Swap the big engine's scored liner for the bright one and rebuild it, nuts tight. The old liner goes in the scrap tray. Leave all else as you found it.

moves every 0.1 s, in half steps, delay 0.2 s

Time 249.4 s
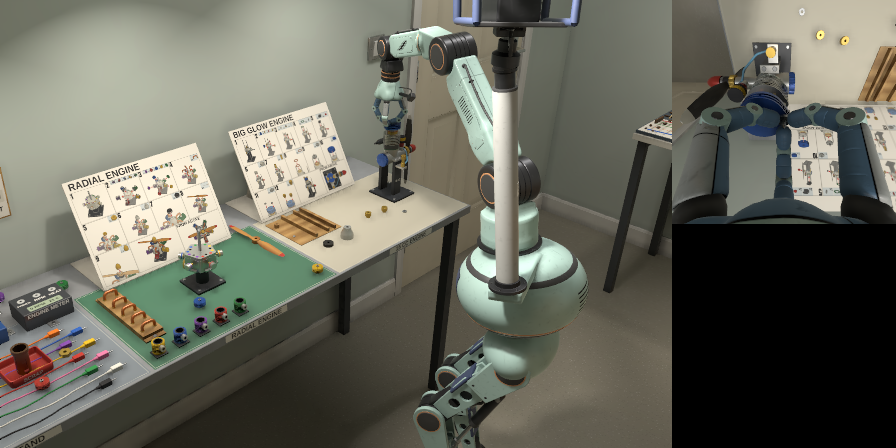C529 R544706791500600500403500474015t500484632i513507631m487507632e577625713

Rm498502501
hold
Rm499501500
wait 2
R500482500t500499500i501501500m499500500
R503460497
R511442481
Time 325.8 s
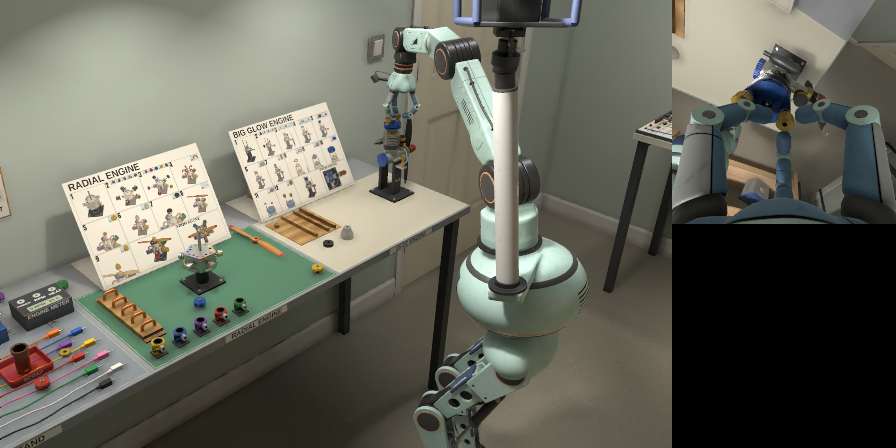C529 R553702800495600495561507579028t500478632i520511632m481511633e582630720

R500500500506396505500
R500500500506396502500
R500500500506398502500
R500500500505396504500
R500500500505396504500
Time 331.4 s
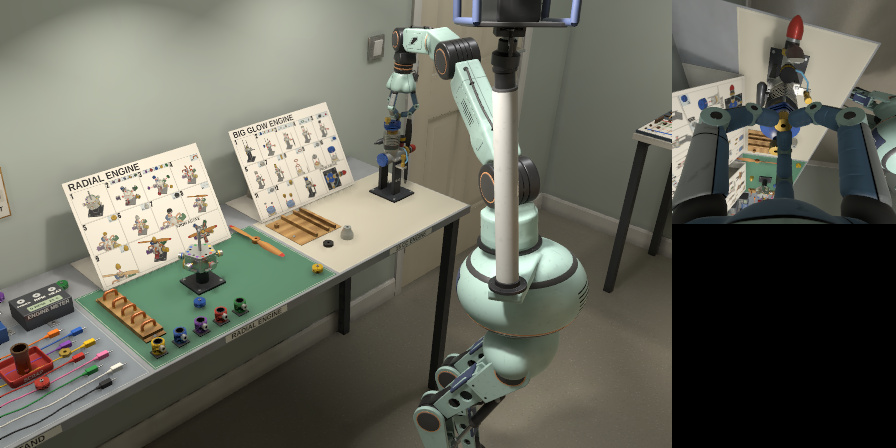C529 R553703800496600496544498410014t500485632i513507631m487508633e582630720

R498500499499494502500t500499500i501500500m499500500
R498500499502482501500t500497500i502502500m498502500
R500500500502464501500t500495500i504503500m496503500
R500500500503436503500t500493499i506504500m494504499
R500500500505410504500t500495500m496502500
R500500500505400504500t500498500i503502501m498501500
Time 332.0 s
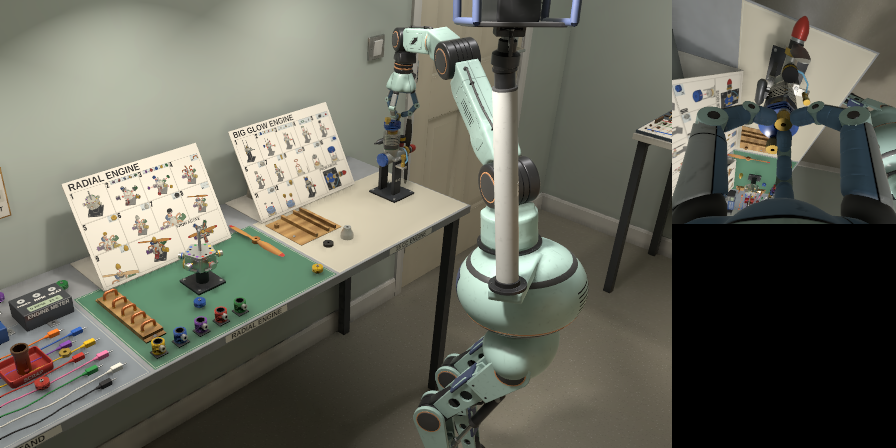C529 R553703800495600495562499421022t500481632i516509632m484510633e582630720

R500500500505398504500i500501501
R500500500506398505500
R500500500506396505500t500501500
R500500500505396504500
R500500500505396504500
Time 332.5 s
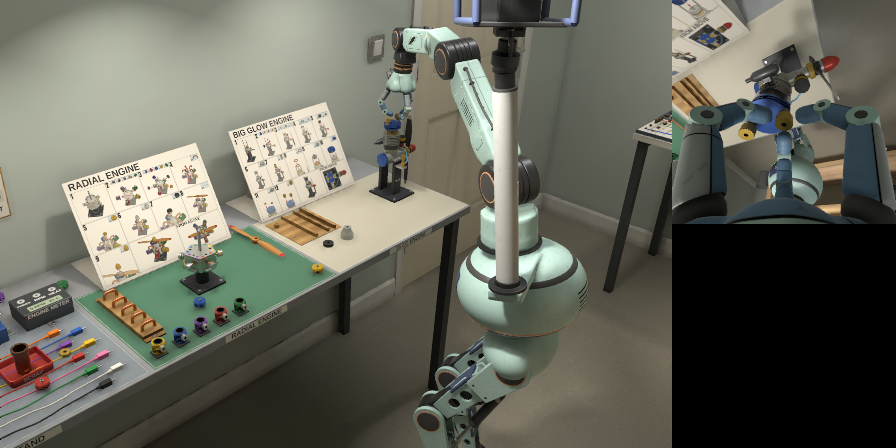C529 R553703800495600495600505503029t500477632i519511633m481512633e582630720

R500500500505396504500
R500500500506396505500
R500500500506398505500
R500500500505396504500
R500500500505398504500
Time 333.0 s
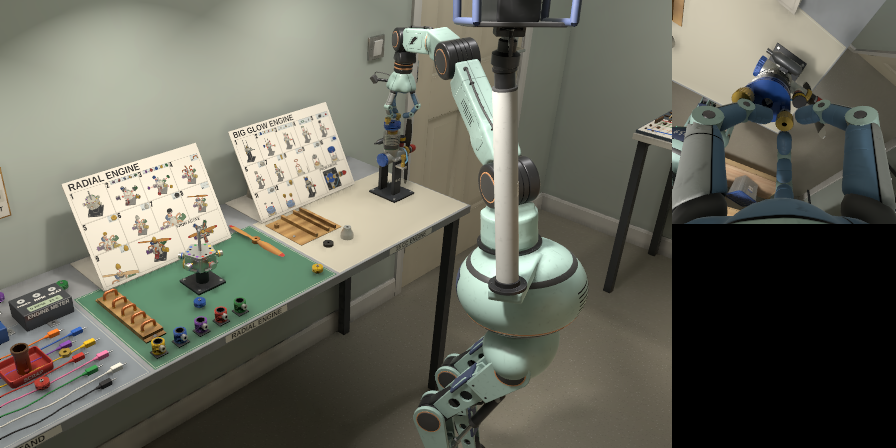C529 R553703800495600495553507585028t500478632i519511633m481512633e582630720

R500500500505398504500
R502500501505396504500
R500500500505398504500
R500500500506396505500
R500500500506398505500
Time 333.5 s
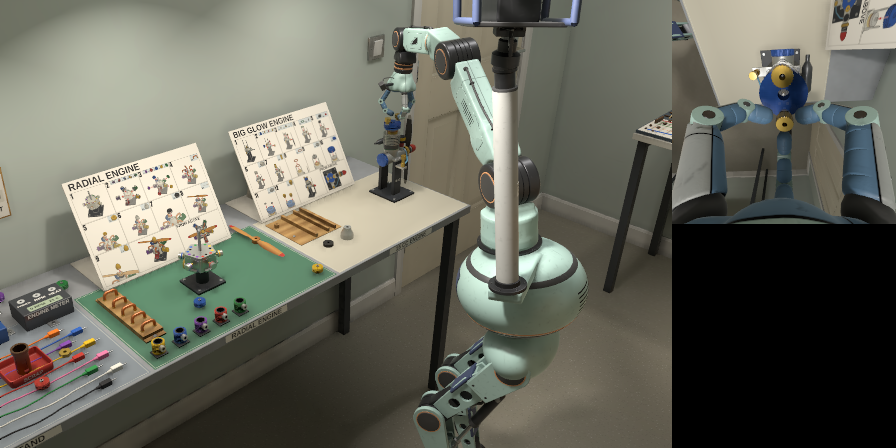C529 R553703800495600495460503592028t500478632i519511633m481512633e582630721

R500500500506396502500
R500500500506396502500
R500500500505398504500
R500500500505398504500
R500500500506396505500
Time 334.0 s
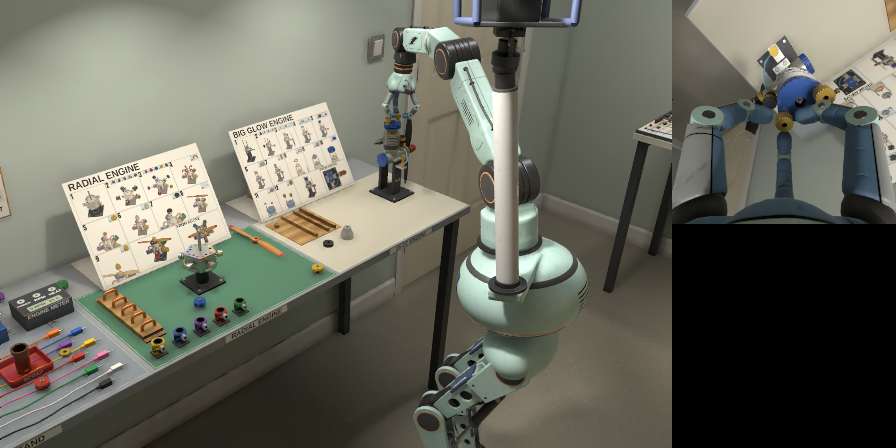C529 R553702800495600495402496520028t500478632i519511633m481512633e582630720

R500500500506396505500
R500500500505398504500
R500500500505404504500
R500500500503440503500
R500500500503478500500
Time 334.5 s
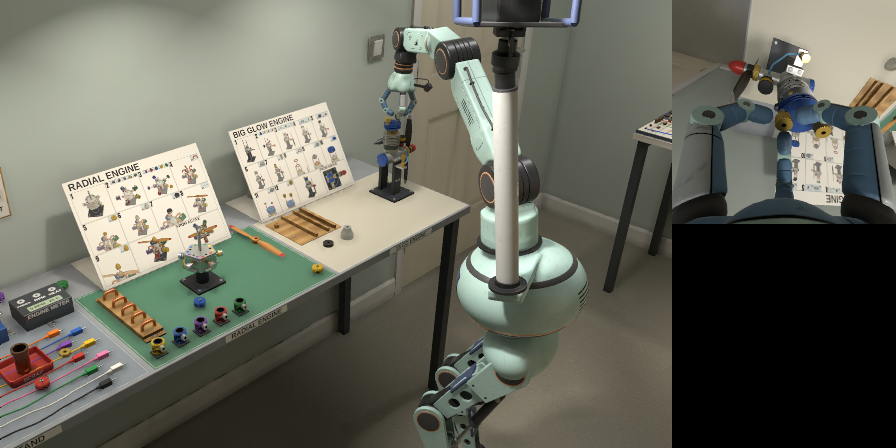C529 R553703800495600495428493431028t500478632i519511633m481512633e582630721

hold
hold
R500500500500504500500t500505500i496497500m505497499
hold
R500500500499506502500i496497500m504497500
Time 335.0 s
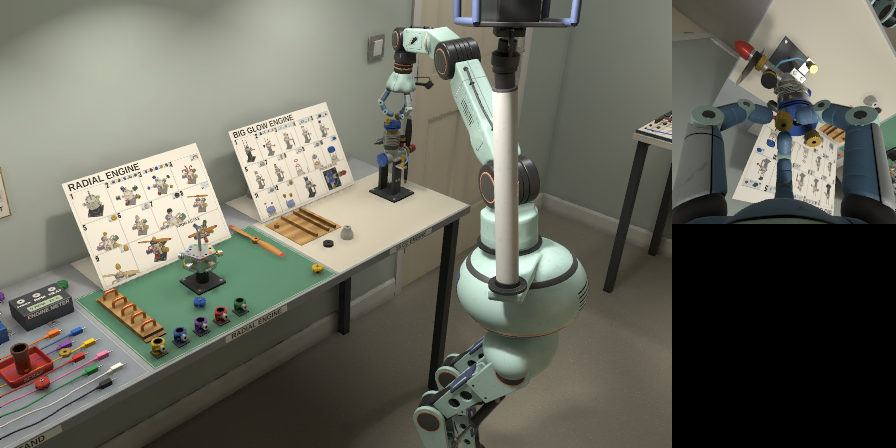C529 R553703800495600496442494419028t500478632i519511633m481512633e582630720

R500500500497510500500t500503500i496497500m504497500
R500500500498518499500t500503500i496497500m504497500
R500500500498528499500t500499500i499500500m501499500
R500500500498546499500t500508494i487493490m513492490
R500502500497566497500t500516488i478488480m521487480
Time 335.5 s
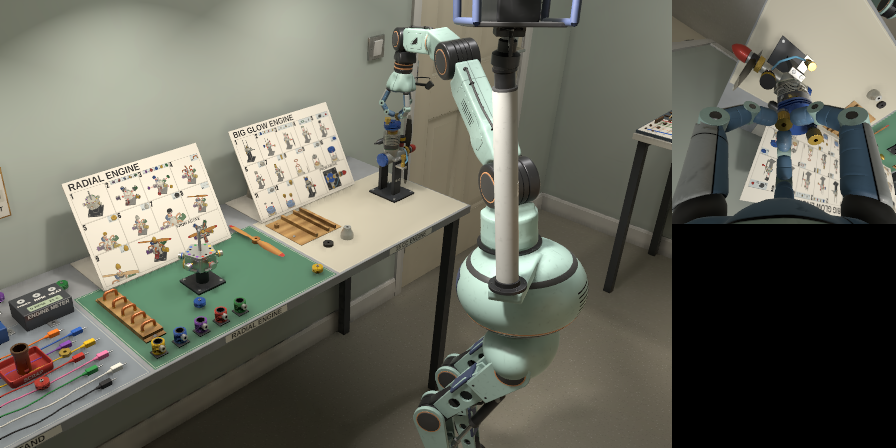C529 R553702800495600495433493426017t500483633i514507633m486508633e582630720

R502500501495586496500t500517487i477488478m522486478
R501500498494600495500t500517487i477488478m523486478
R501500498495604496500t500519485i474486474m525484474
R501500498494604498500t500521483i472485470m527483471
R501500498493604496500t500522482i471485468m528482469
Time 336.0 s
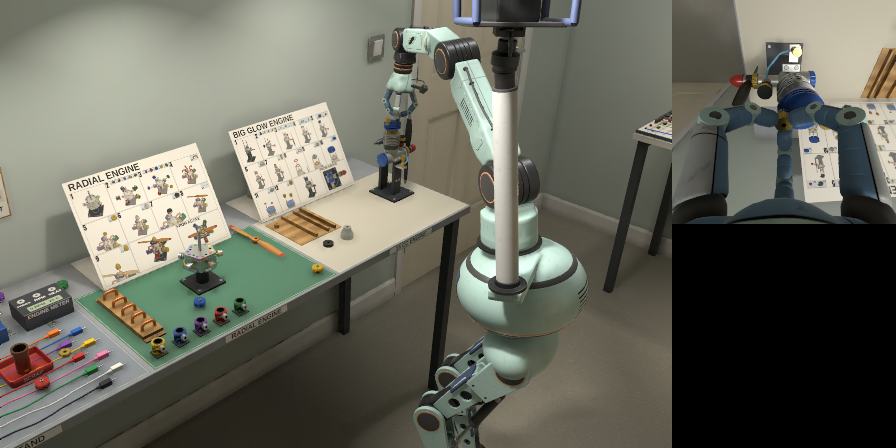C529 R552703800496600495400495492014t500485631i513507632m487508632e582630720

R501500498493606496500
R501500498494606495500t500522481
R501500498494606498500
R501500498494604498500
R501500498493606496500
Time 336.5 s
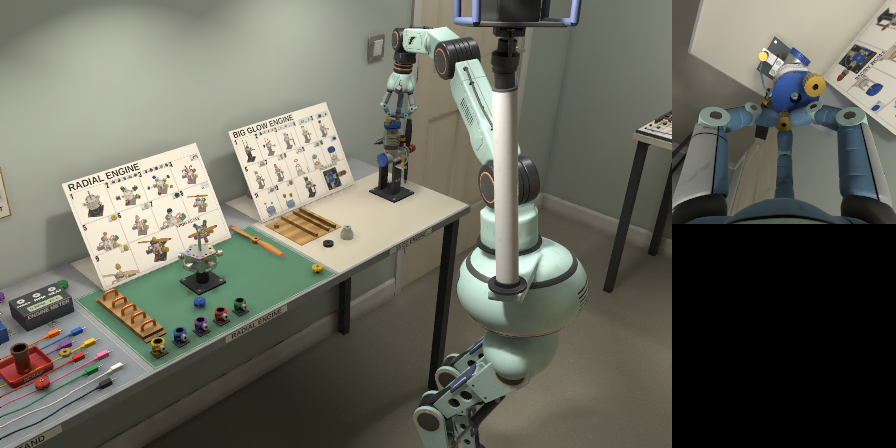C529 R553703800496600496438501578014t500485632i513507632m487509632e582630720

R501500498493606496500
R501500498494604498500
R501500498494606498500
R501500498493606496500
R500500497493606496500
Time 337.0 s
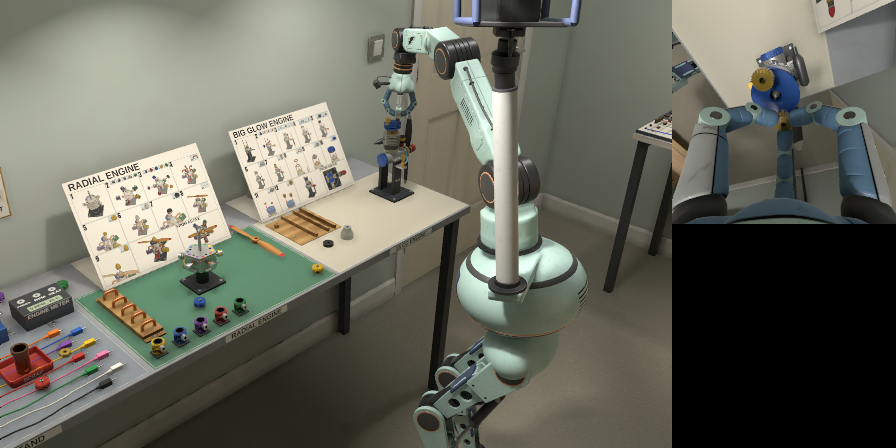C529 R553703800495600496531505595014t500485632i513507632m487508632e582630720

R500500497493606496500
R500500497494604498500
R500500497494606498500
R500500497494606498500
R500500497494606498500
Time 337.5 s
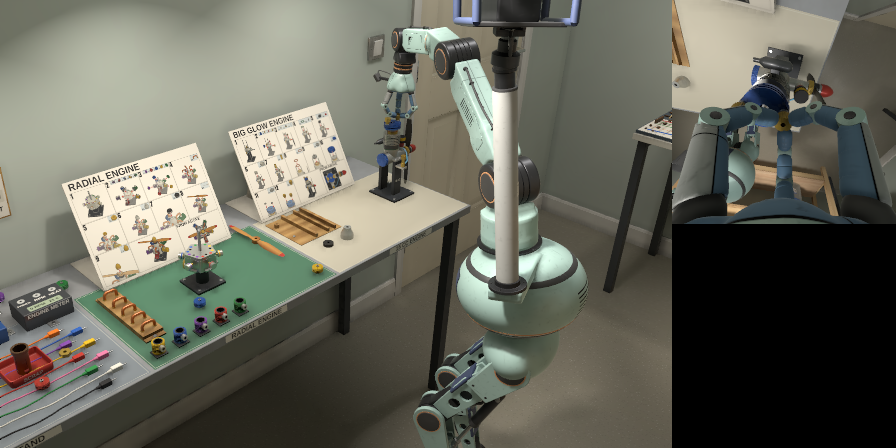C529 R553703800496600496597505525014t500485632i513507631m487508632e582630720

R500500497494608498500
R498500499494606498500
R498500499494606498500
R498500499494598498500
R498500499496560499500t500522479i471485469m527481467
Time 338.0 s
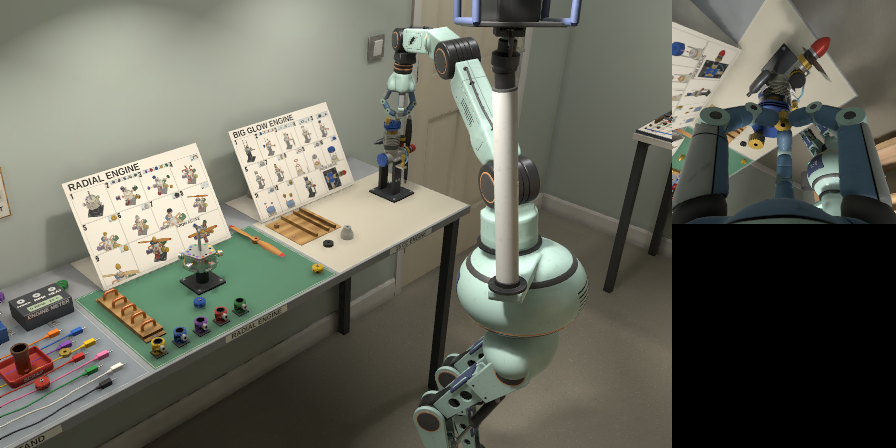C529 R553703800496600496574500432014t500485632i513507631m487508632e582630720

R500500500497522500500
hold
Rt500521481i472486472m526482470
Rt500518485i475488478m523483476
Rt500516487i478489481m521485479
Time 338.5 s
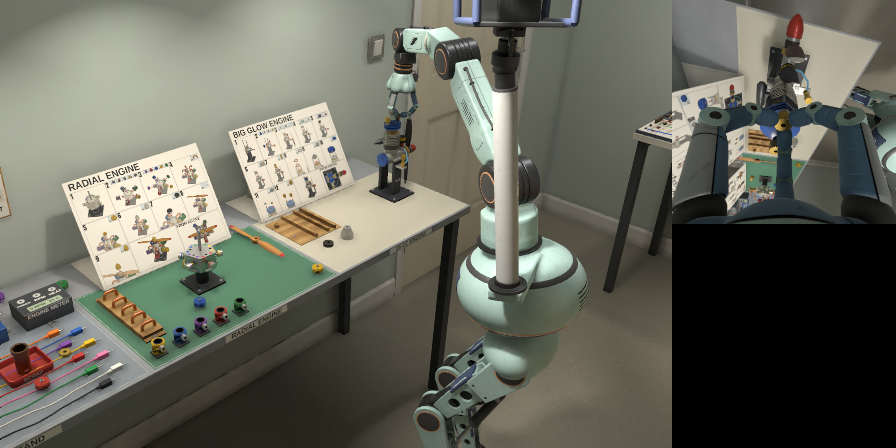C529 R553703800495600495544498410014t500485632i513507632m487508633e582630720

Rt500510493i485493490m514490489
R498500499500498500500t500502499i497498499m503498499
R498500499502490501500t500498500i501501500m499501500
R500500500500478503500t500496500i503502500m497502500
R500500500500456503500t500494499i505503499m494503499
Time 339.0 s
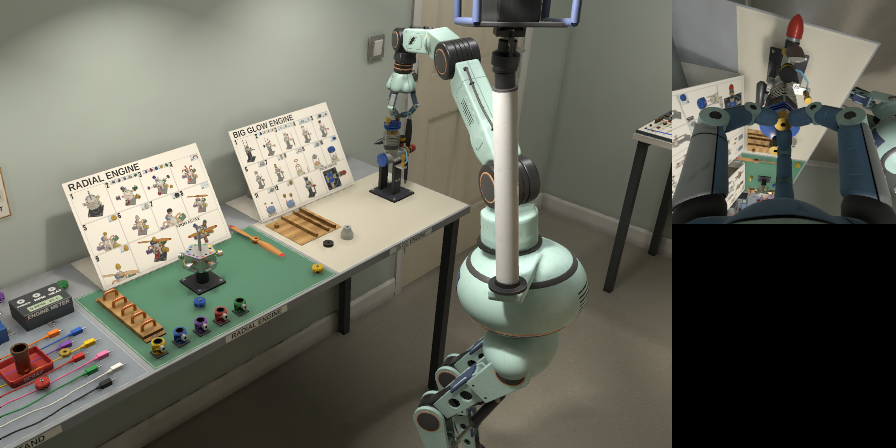C529 R553703800496600496547498412016t500483633i514507632m486508633e582630720

R500502500503422503500t500494500i506504500m494503499
R500500500506400505500t500497500i504503501m496502500
R500500500506392505500m499500500
R500500500507388504500t500501500
R500500500507390504500
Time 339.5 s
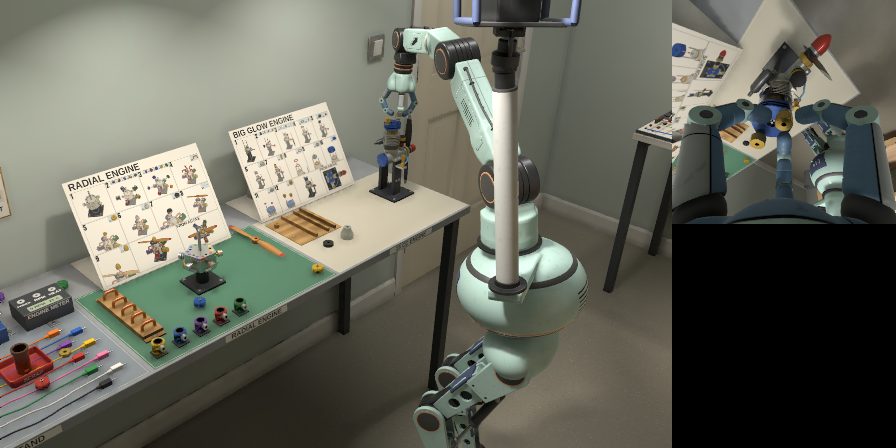C529 R553703800495600495594503466029t500477632i519511632m480511632e582630720

R500500500505388504500
R500500500505388504500
R500500500505388504500
R500500500506390505500
R500500500506388505500
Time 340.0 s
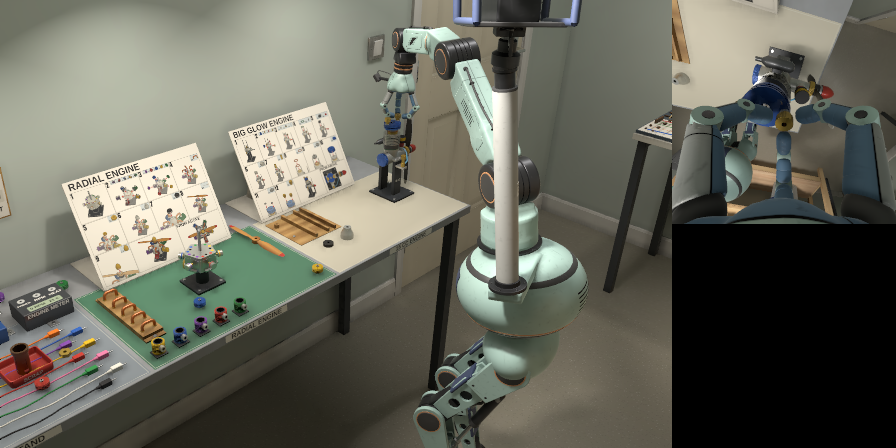C529 R553703800495600495577507564028t500478632i519511633m481511632e582630720

R500500500506388505500
R500500500505390504500
R500500500505390504500
R500500500505388504500
R500500500506390505500
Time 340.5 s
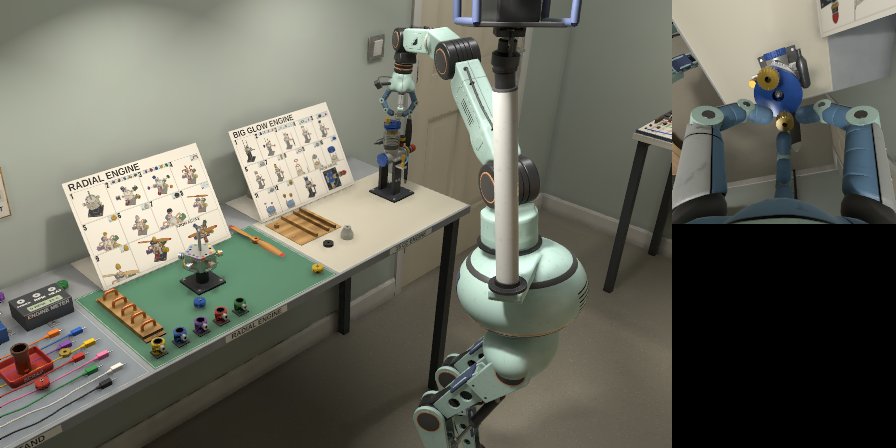C529 R553703800495600495483504598028t500478632i519511633m481511632e582630720

R500500500506388505500
R500500500507390504500
R500500500507388504500
R500500500505390504500
R500500500505388504500
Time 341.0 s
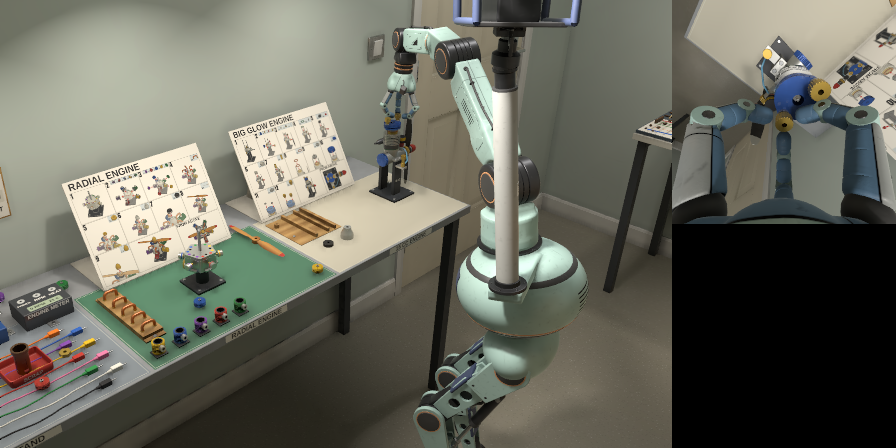C529 R553703800495600496407497536028t500478632i519511633m481511632e582630720

R500500500506390505500
R500500500506390505500
R500500500506390502500
R500500500506406502500
R500500500503450503500
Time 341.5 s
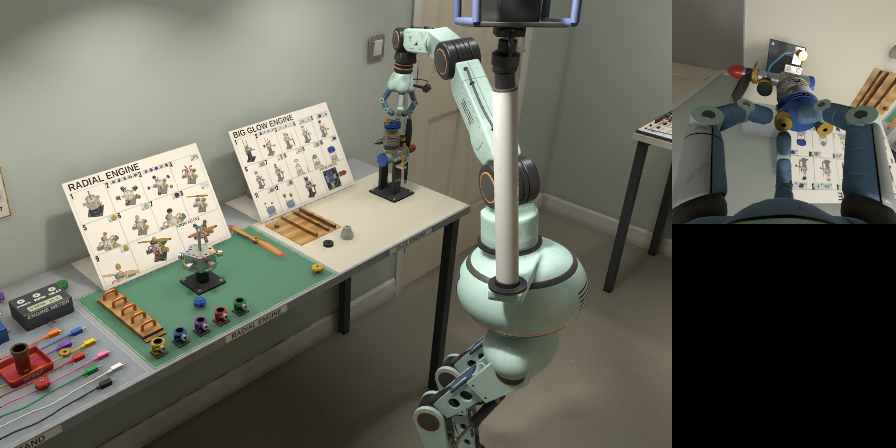C529 R553703800495600495423493437028t500478632i519511633m481511632e582630720

hold
hold
R500500500500502500500t500503500i497498500m503499500
R500500500500504500500t500504500i496497500m504498500
R500500500500508500500t500504500i496497500m504498500
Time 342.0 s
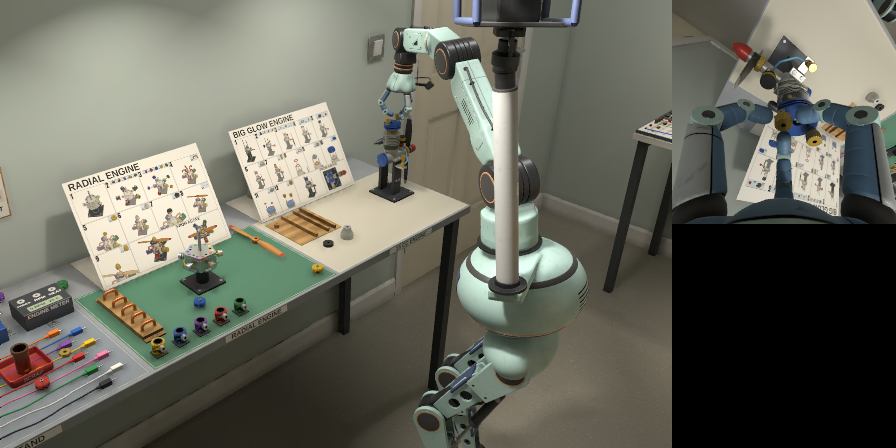C529 R553703800495600495439493421027t500479632i519511633m481511632e582630720

R500500500498510499500t500504500i496497500m504498500
R500500500498518499500i495498500m504498500
R500500500498528499500t500503500i495498500m500499500
R500500500498546499500t500499500i499500499m501499499
R500502500497566497500t500509494i487493489m513492490
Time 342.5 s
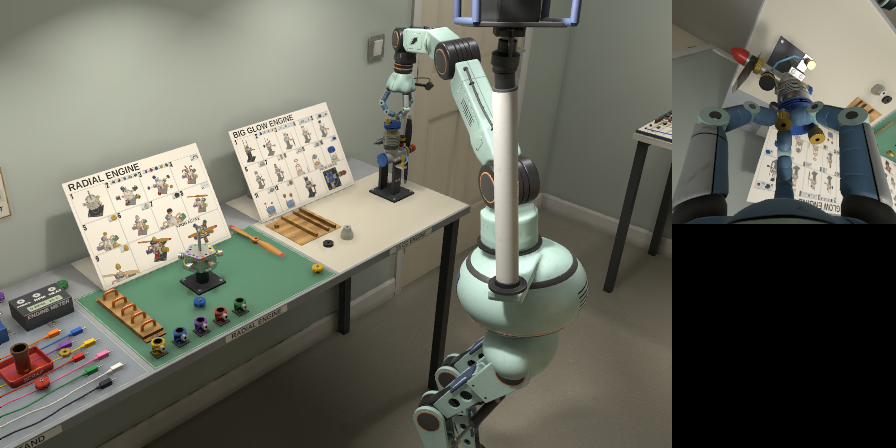C529 R553703800495600495428493431017t500483633i514508633m485509633e582630720

R500502500495584496500t500518486i476487476m524485477
R500500500495598496500t500523480i471484467m529482467
R500498500495602496500t500522481i471484468m529482468
R500498500494604498500i472484469
R502498501493606496500
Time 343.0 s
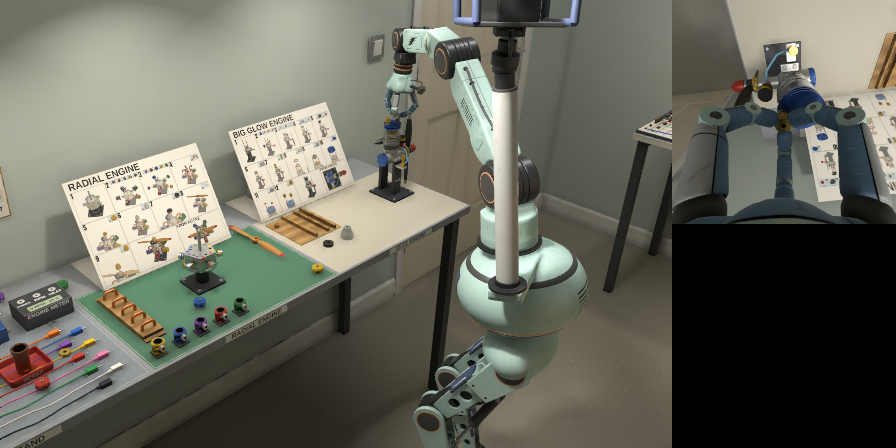C529 R553703800495600496400496503014t500485631i512507632m486509632e582630720

R502500501493604496500
R503500500495604496500
R503500500495606496500
R501500498493604496500
R501500498493604496500
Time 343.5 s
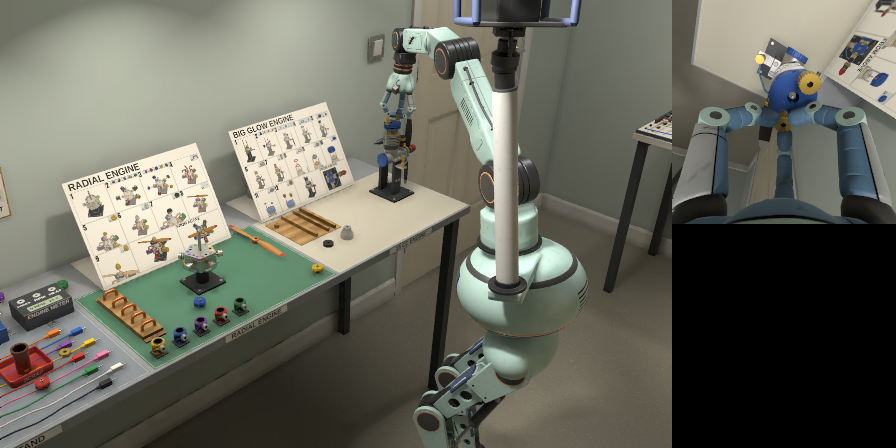C529 R552703800495600496447501585014t500485632i513506632m487509632e582630720

R501500498493604496500
R503500497493604496500
R503500497494602498500
R503500497494602498500t500522479i471485468m528482469
R503500497493604496500
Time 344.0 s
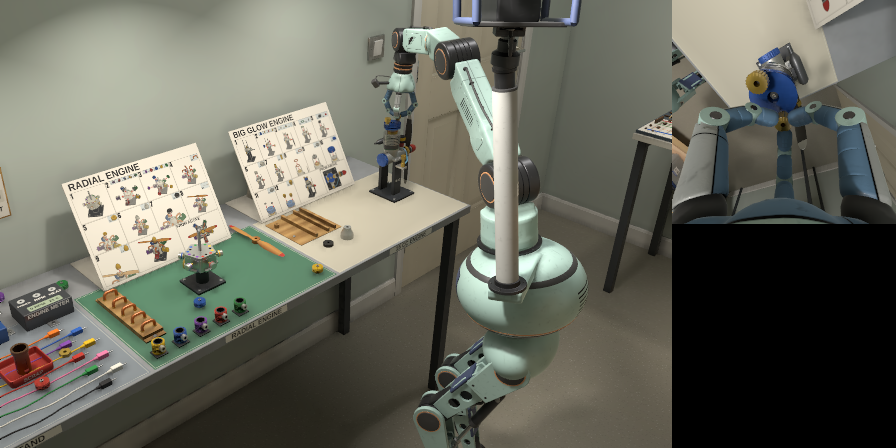C529 R552703800495600496541506591014t500485632i513506632m487508632e582630720

R500500497493606496500
R501500496493604496500
R501500496493604496500
R500500497493606496500i471485470
R500500497494606498500
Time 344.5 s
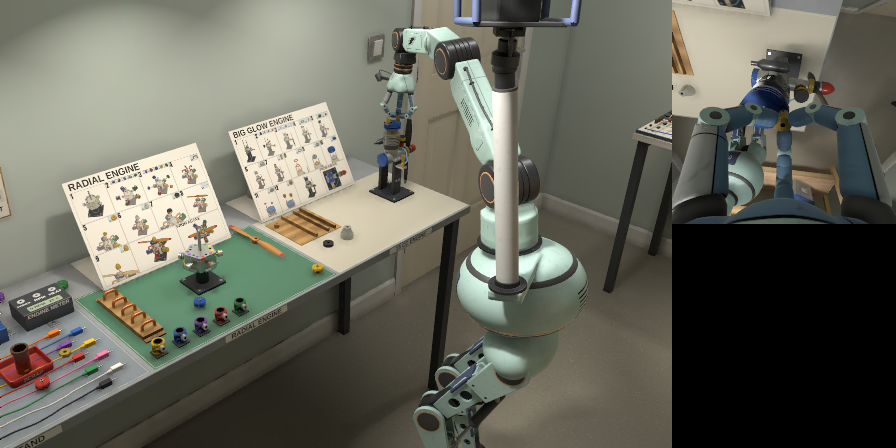C529 R553703800496600496598505518014t500485632i513506631m487508632e582630720

R500500497494602498500
R500500497494602498500
R500500497494604498500
R500500497494600498500
R498500499496562499500
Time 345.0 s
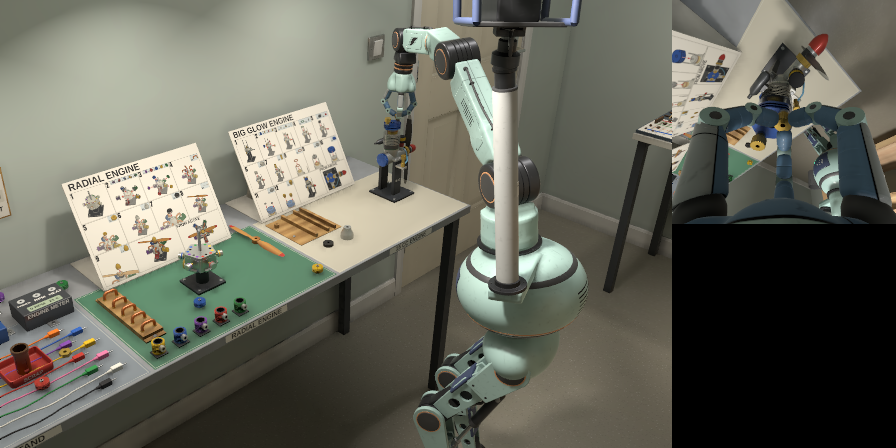C529 R553703800495600496570500428014t500485632i513507631m487508633e582630720

R498500499497524500500
Rm528482467
hold
R498500499500498500500t500518485i476488479m523485476
Rt500507496i491495495m510494494
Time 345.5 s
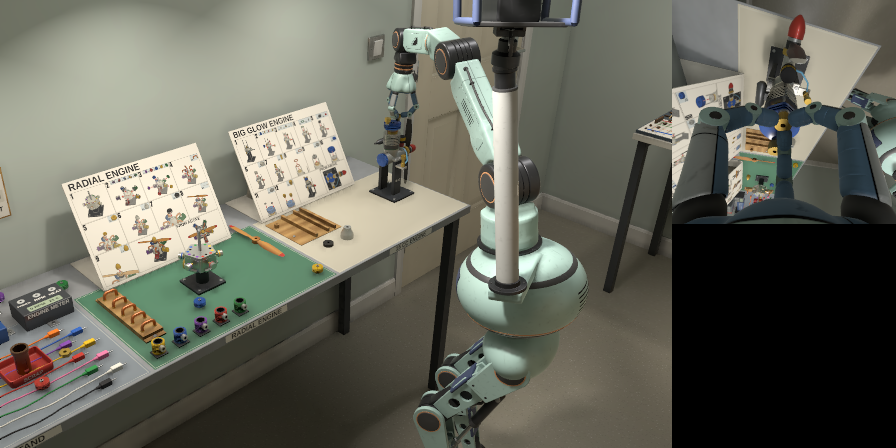C529 R553703800495600495547498412014t500485632i513507631m487508633e582630720

R498500499499494502500t500499500i501500500m499500500
R498500499500482503500t500497500i502501500m498502500
R500500500503464503500t500495499i504503500m496503500
R500500500503434503500t500494500i505504500m494503500
R500500500505406504500i505504500
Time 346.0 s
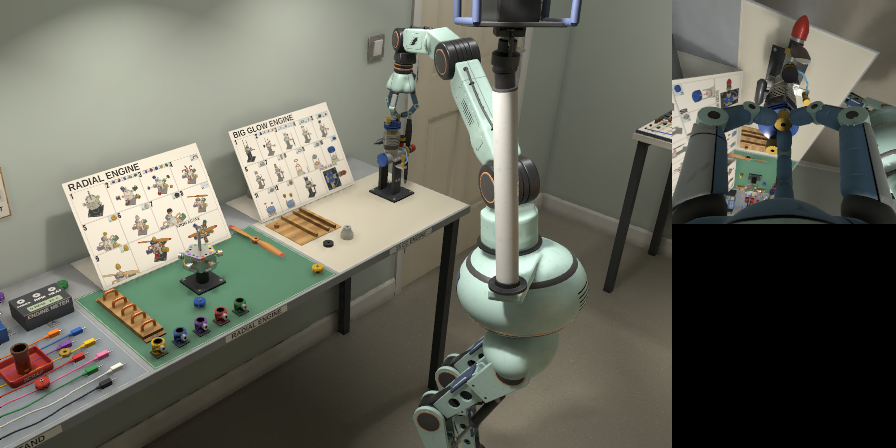C529 R553703800495600495560499420020t500481632i515508632m485510633e582630720

R500502500506396505500t500498501i503502501m498501500
R500500500506392505500
R500500500505392504500t500501500
R500500500505390504500
R500500500506392505500
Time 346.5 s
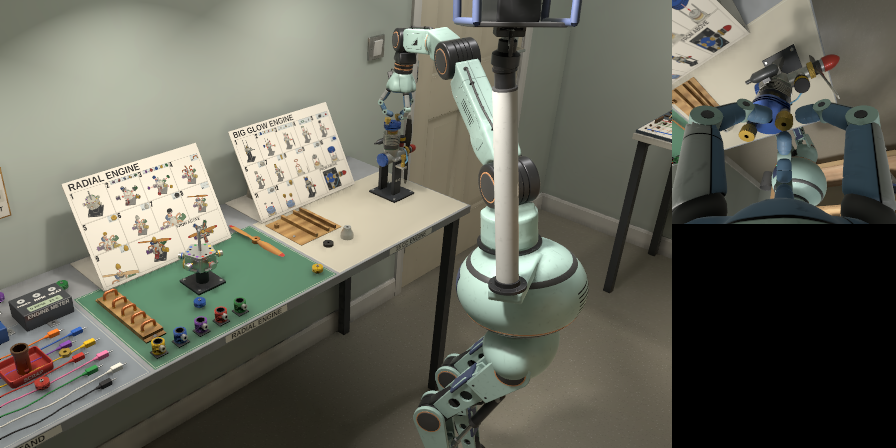C529 R553703800495600495600505502029t500477633i520511633m481512633e582630720

R500500500506390505500m500499500
R500500500506390505500
R500500500505392504500
R500500500506394502500
R500500500506392505500
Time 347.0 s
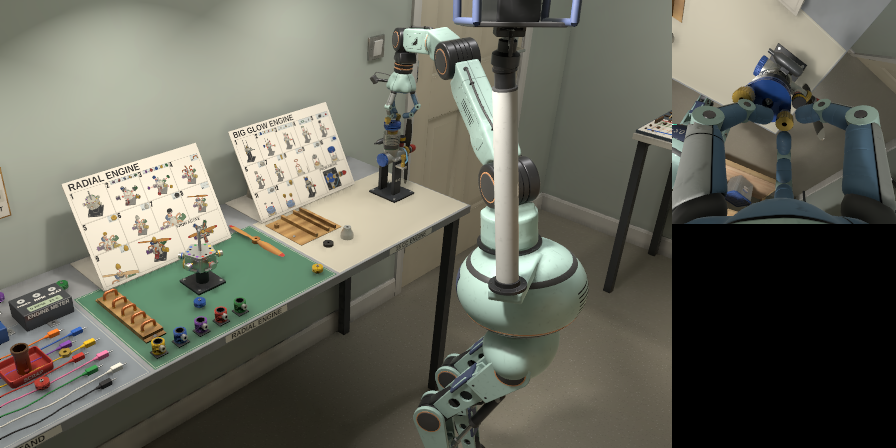C529 R553703800495600495550507587028t500478632i520511633m481511633e582630721

R500500500506392505500
R502500501506392505500
R500500500505390504500
R500500500506392502500
R500500500507392504500
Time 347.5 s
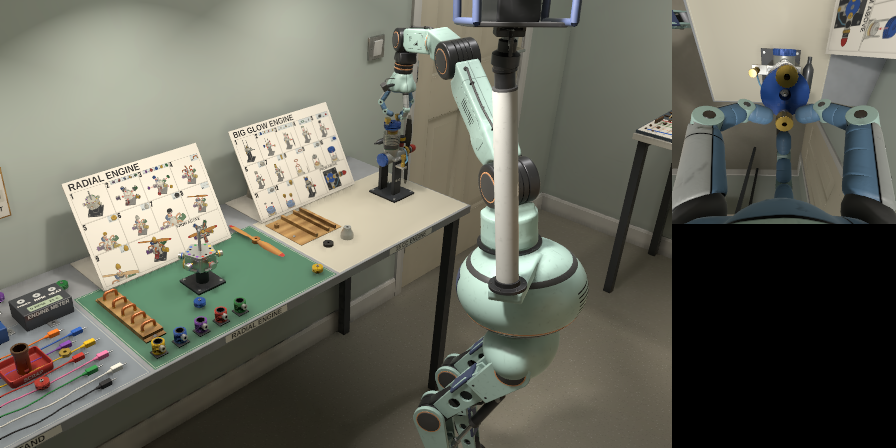C529 R553703800495600495452502588028t500478632i520511633m481511633e582630720

R500500500506390505500
R500500500505392504500
R500500500505394504500
R498500499505390504500
R500500500506390505500
